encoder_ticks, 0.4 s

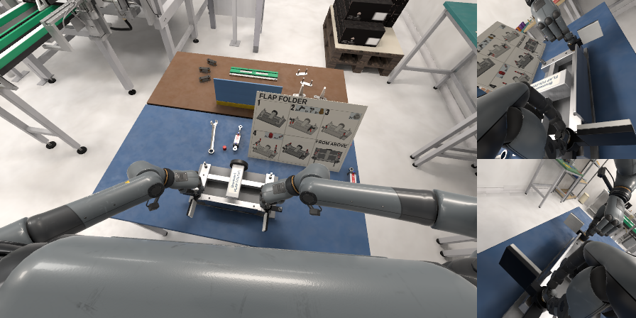R joints 32 63 -80 121 71 -31 -41, 330 -90 87, 0 4 -100, -9 100 4, 0, tips 13 35 123, 25 60 126, 6 44 68, -13 40 59. L joints -6 63 -41 121 63 -35 -37, 360 189 86, 3 -4 -100, -36 93 -5, 1, tips 14 -34 123, 25 -59 124, 6 -44 68, -13 -41 59. Torso joints 889. Base. Head 4 60. Camera 115 7 777, 50 3 -87, 7 -100 0
2408,2770,1137,3422,2858,1699,1579,0,13,35,123,25,60,126,6,44,68,-13,40,59,1980,2762,1586,3422,2768,1649,1630,1,14,-34,123,25,-59,124,6,-44,68,-13,-41,59,889,0,0,2048,2093,2731

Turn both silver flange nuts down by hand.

2000,2672,1394,3449,2250,1674,2133,0,21,58,114,23,32,112,6,44,64,-13,41,57,2183,2744,1514,3304,3090,1402,1162,0,21,-57,114,23,-37,114,6,-44,64,-13,-42,57,890,0,0,2048,2093,2731
